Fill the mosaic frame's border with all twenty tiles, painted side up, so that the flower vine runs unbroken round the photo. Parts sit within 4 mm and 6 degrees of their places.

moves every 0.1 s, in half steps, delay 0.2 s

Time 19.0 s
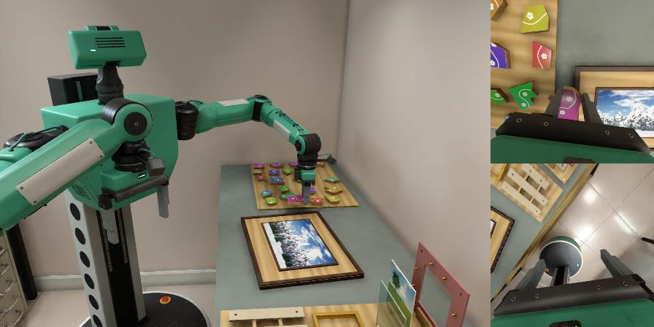C520 R449593402500600499440499420110e381577354 L553648536500600500498500400038e520579619

L458498373498494501500
L458496373498494501500
L456498373500492500500
L458498373499492498500e548514376
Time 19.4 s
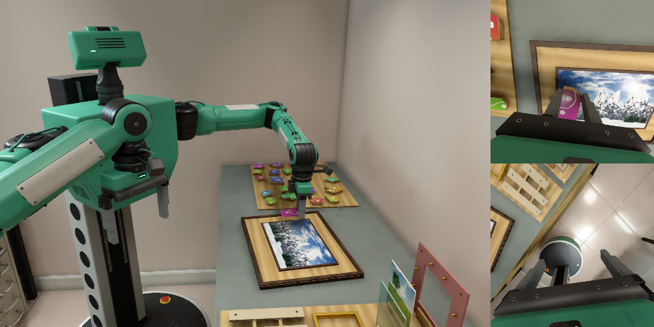C520 R449593402500600499440499420110e381578354 L544648509500600500503500400038e533583598

L458498373499494498500
L458498373498494501500
L456502373498494501500
L459506376500494500500e512512369
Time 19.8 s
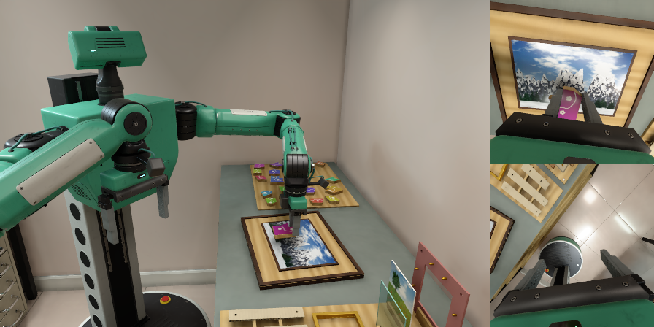C520 R449593402500600499440499420110e381577354 L536648483500600500508500400038e541587572

L464508387499494498500
L468510403499494498500
L476516432
L485518459498498501500
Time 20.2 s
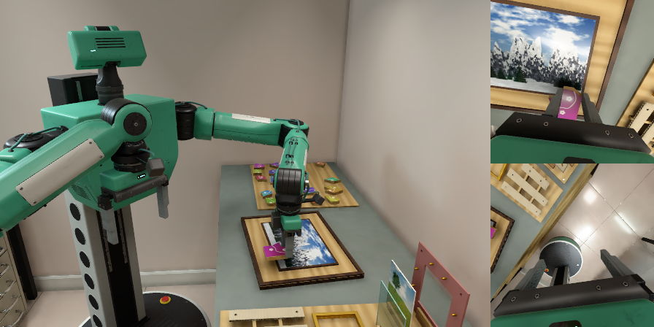C520 R449593402500600499440499420110e381577354 L528650458500600501513501401038e542589547

L493512483
hold
hold
hold
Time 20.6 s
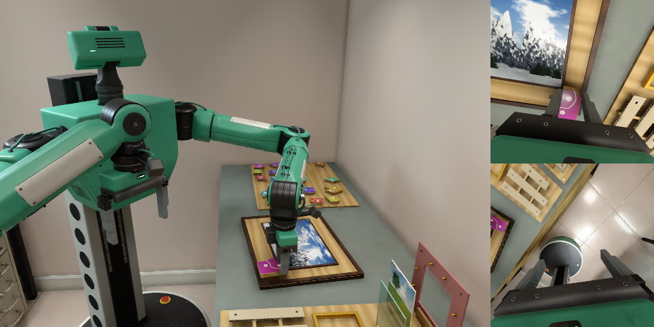C520 R449593402500600499440499420110e381577354 L525653450500600500514500401038e541592542

hold
hold
L502498504
L502500504
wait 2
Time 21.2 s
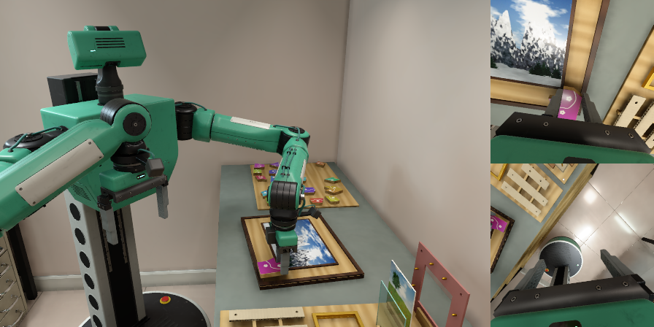C520 R449593402500600499440499420110e381577354 L525653450500600500514500401038e541592542

L499498503
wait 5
L505496502502498504500
L510496502500496506500
L509500501
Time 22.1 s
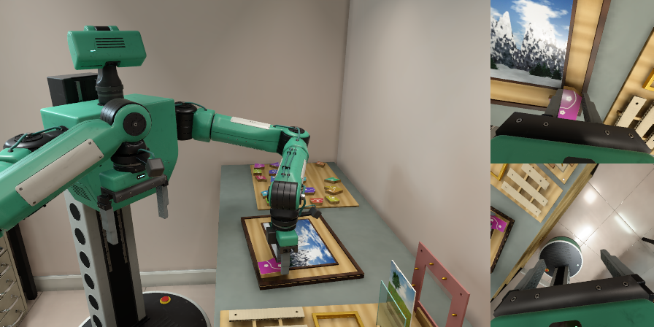C520 R449593402500600499440499420110e381577354 L525653450499600500514500401038e541592542

L503506501501500502500
L498508501
L498508501
L499508503
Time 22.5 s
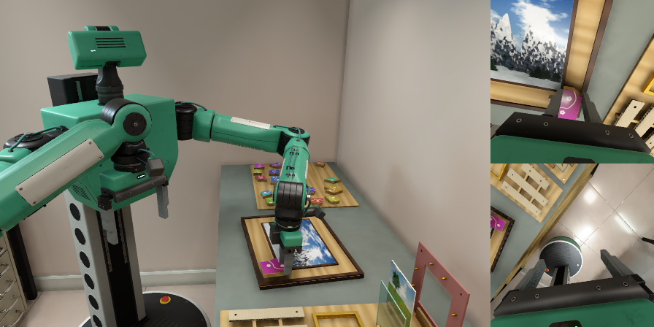C520 R449593402500600499440499420110e381577354 L527654450496600501515501401038e541592542

L499510503
L499512503
L500512500
hold
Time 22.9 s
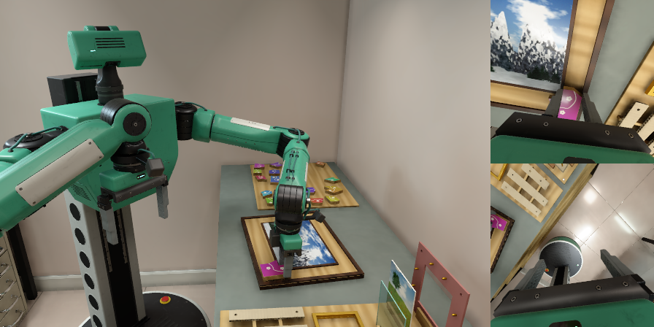C520 R449593402500600499440499420110e381577354 L527656450496600501515502401038e541594542

hold
L499500503
hold
hold
L499500503499500498513
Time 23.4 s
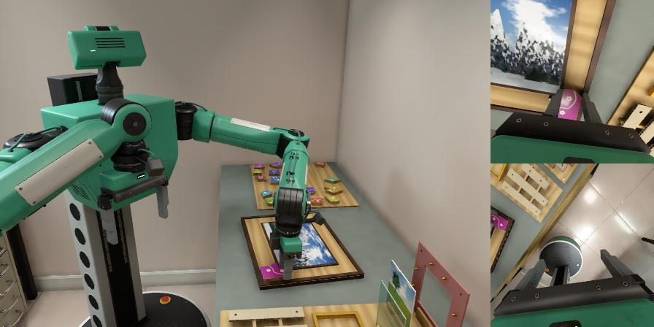C520 R449593402500600499440499420110e381577354 L527657450496600501515501401038e541594542

hold
hold
hold
L498490501
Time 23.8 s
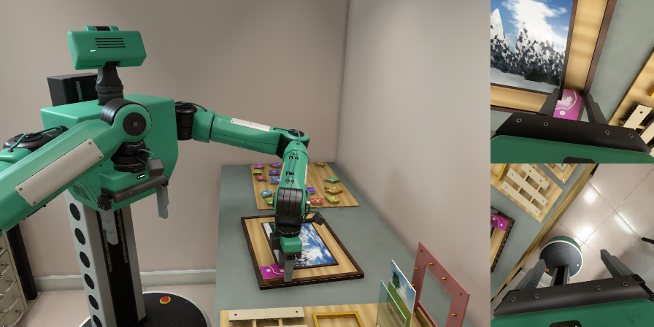C520 R449593402500600499440499420110e381577354 L527658450497600500515501401051e541594543

L498476501
L499464509500502500500e504476500
L498460522500504500500e506474515
L496462547500510500500
L493468577500518500500
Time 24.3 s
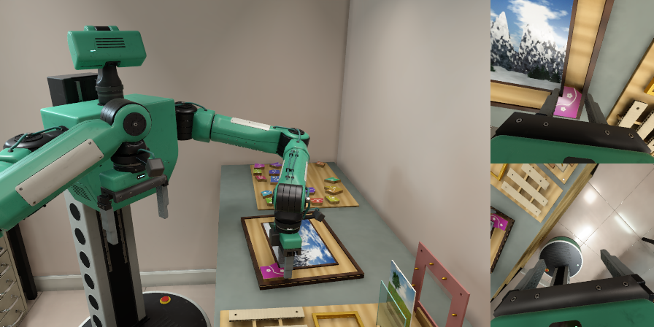C520 R449593402500600499440499420110e381577354 L527653451497600501515501401051e542590544

L495476606500526500500
L492484627500532500500
L491492638501534502500
L490496641501534502500
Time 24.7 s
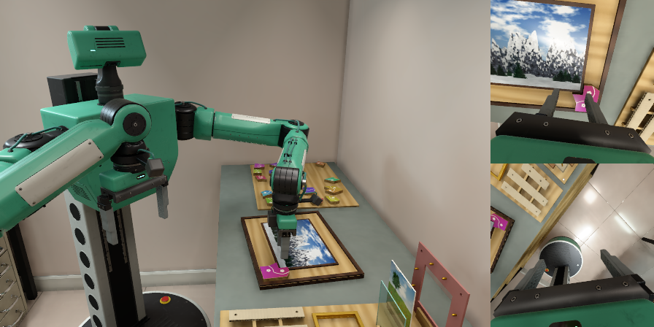C520 R449593402500600499440499420110e381577354 L526647468497600501500501400051e542587564

L490498641498534501500e465480638
L490498641498534501500
L490498641500534500500
L490500641500534500500
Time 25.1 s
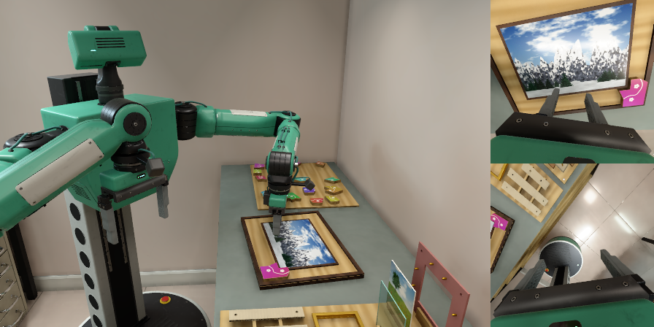C520 R449593402500600499440499420110e381578354 L524646497498600500476500403051e535584593

L491500638500534500500
L489498639500534500500
L489498639502534499500
L489498639502534499500
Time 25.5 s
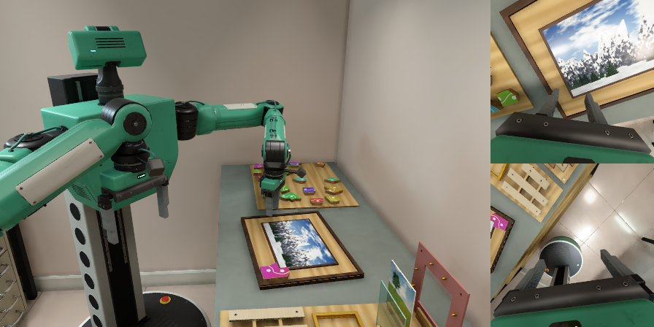C520 R449593402500600499440499420110e381578354 L522647526498600500453499412051e517578622

L491498638500534500500
L491498638500534500500e360460585
L489498639500534500500e355462569
L488498637500534500500e359460552
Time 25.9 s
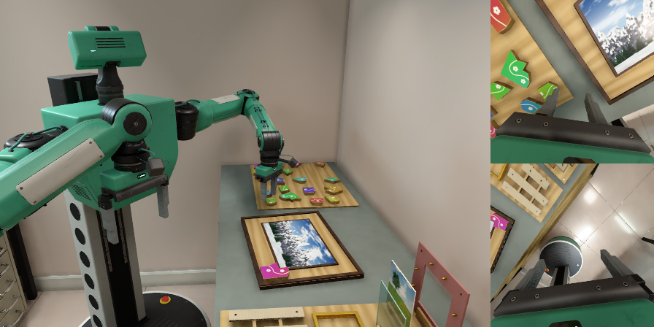C520 R449593402500600499440499420110e381578354 L521646555498600500433499426051e489569643

L489498639500534500500e364460537
L491498638501534497500e373464523
L491502638499534498500e381468515
L489506639499536498500e398472504
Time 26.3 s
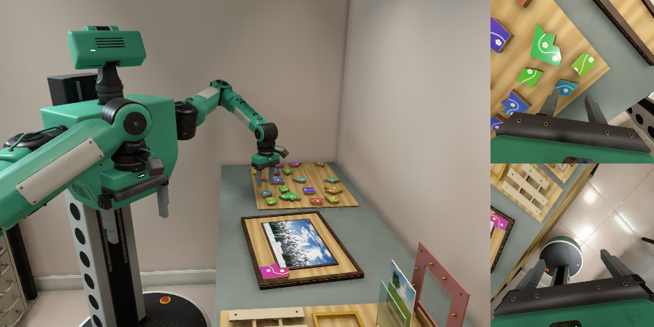C520 R449593402500600499440499420110e381578354 L519646584499600500417499444051e460561652

L490510632500534500500e418478500
L490514617502530499500e436486498
L492520590502524499500e459494500
L493526561501516497500
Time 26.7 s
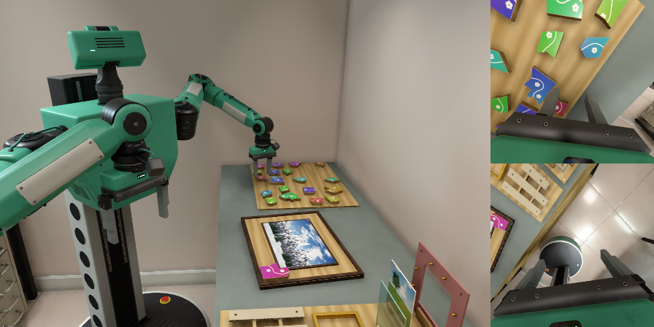C520 R449593402500600499440499420110e381578354 L518648611499600499406499465051e441557653

L497522534500508500500
L499510513
hold
hold
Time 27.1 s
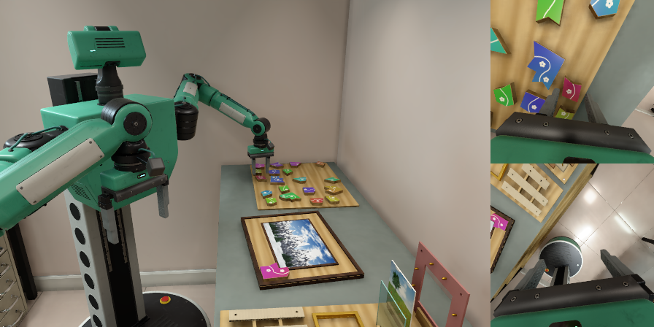C520 R449593402500600499440499420110e381578354 L517653623500600499403499475051e439557653

hold
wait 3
L497498497
hold
hold
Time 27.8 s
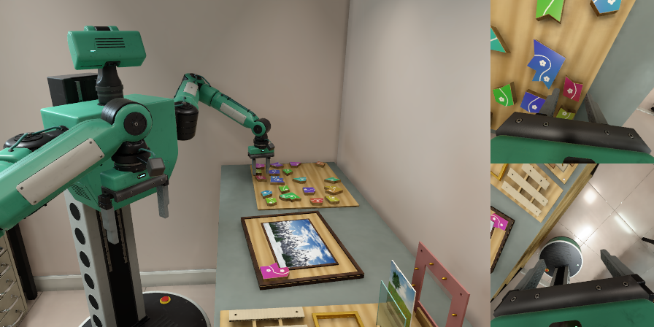C520 R449593402500600499440499420110e381578354 L517653623499600500403499475051e439557653

hold
L498510496
L498522494
L498528496
L499524498
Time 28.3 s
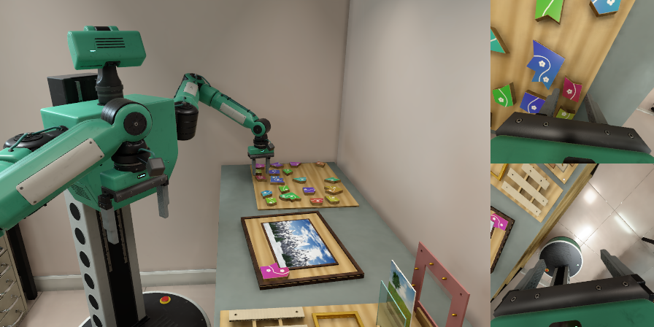C520 R449593402500600499440499420110e381578354 L517655622499600500403499475051e440557653

hold
L498502501
hold
L498498501502500499477
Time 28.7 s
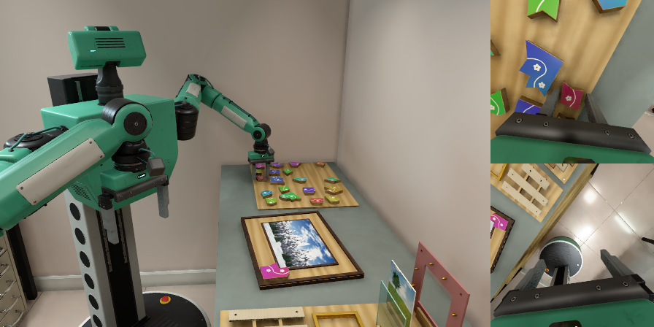C520 R449593402500600499440499420110e381578354 L517659622499600500403499475051e442558653

hold
hold
hold
hold
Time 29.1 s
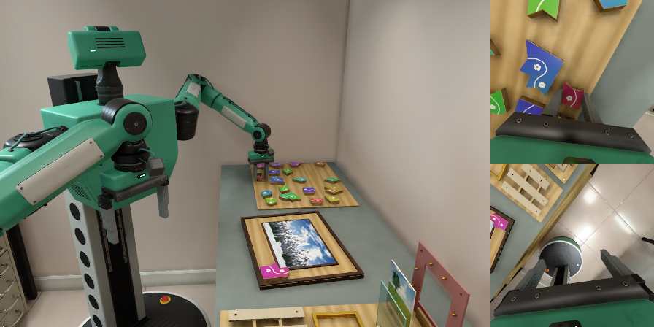C520 R449593402500600499440499420110e381578354 L517659622500600500403500475038e442558653

hold
L497482499
L498468496e483498501
L498458486499504498500
L502460469498510501500
L506466441500518500500
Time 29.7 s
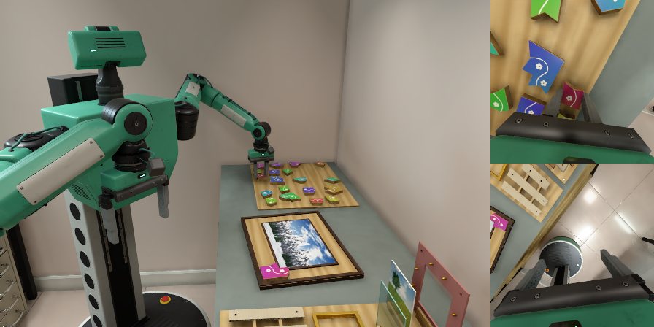C520 R449593402500600499440499420110e381578354 L517655621500600500403500475038e440557653

L510474409500526500500
L512482384500532500500e568514502
L513488371498536501500e592524496
L513494365498538501500e609530491
